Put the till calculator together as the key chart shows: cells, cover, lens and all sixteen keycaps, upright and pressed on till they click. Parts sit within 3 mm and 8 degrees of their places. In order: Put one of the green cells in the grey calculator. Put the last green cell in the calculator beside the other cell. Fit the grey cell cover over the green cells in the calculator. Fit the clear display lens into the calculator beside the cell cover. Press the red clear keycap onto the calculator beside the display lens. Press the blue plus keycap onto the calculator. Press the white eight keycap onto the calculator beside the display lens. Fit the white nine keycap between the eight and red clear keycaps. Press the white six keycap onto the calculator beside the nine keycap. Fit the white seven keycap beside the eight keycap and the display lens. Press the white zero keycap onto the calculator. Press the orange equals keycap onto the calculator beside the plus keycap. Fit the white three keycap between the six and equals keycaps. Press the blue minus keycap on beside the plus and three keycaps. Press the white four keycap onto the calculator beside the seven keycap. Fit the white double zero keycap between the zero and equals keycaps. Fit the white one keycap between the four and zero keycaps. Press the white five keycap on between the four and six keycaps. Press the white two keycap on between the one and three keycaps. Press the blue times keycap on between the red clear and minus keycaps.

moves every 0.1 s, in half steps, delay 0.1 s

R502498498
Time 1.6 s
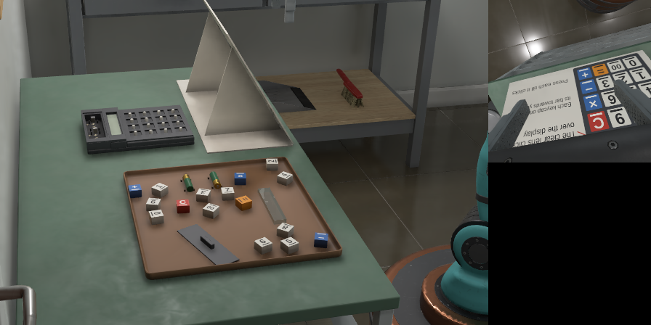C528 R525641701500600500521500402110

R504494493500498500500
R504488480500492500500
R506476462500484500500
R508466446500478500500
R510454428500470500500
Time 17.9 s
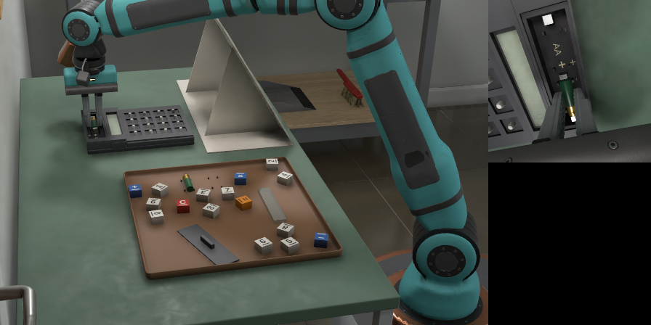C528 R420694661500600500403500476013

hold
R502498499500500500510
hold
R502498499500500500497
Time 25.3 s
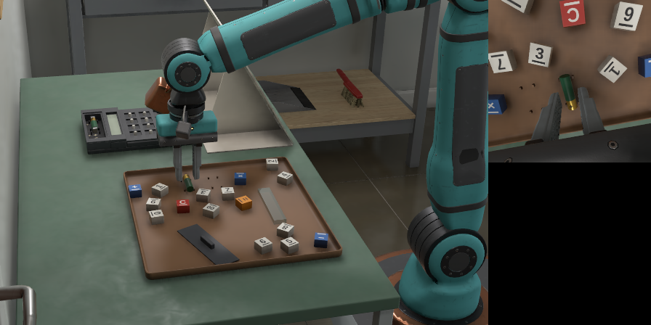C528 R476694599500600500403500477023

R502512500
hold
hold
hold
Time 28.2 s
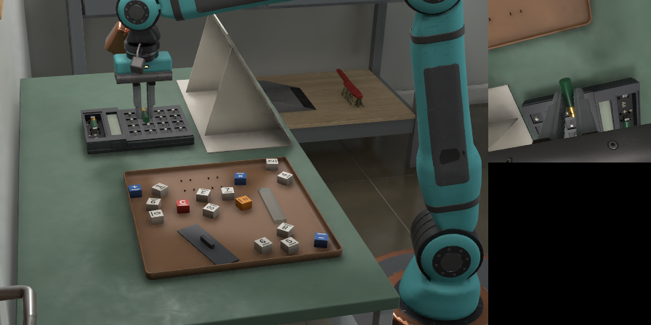C528 R448675634500600500403500476013

R398514572
R405524561
R417536543
R431542528
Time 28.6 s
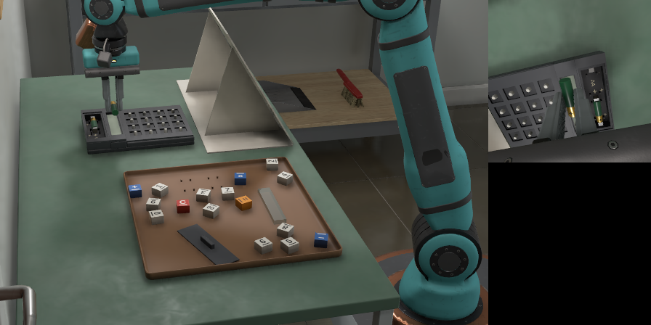C528 R433678645500600500403500476013

R450544510
R467542500
R485532494
R497524497
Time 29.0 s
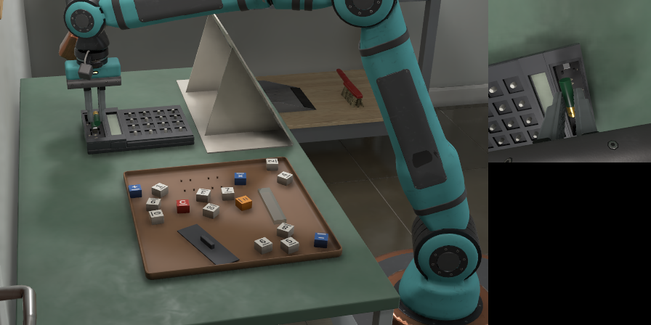C528 R424687647500600500403500476013

hold
hold
R502498499
hold
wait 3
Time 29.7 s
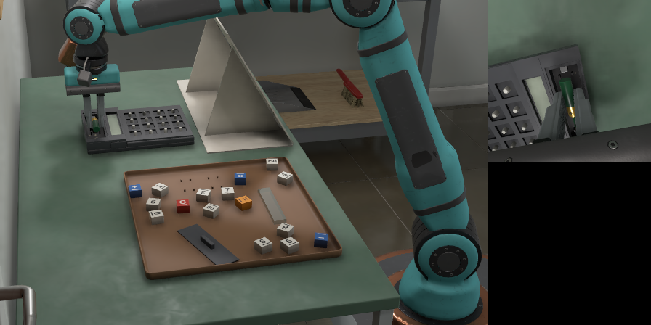C528 R423688647500600500403500476013

R503496497
hold
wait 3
R502502499
R502510499
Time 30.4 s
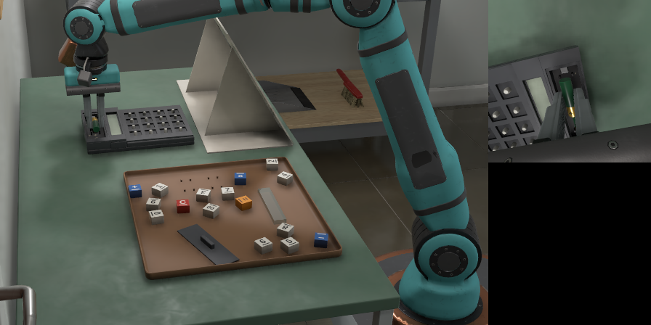C528 R424688647500600500403500476013

R502516499
R502520499
R502518499
R502516499
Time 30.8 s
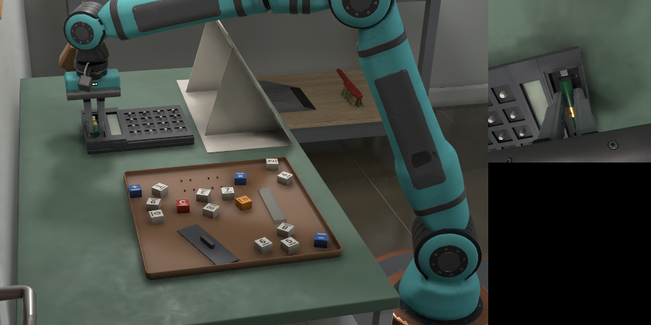C528 R424692647500600500403500476013

R502512499
R502510499
hold
R500502498
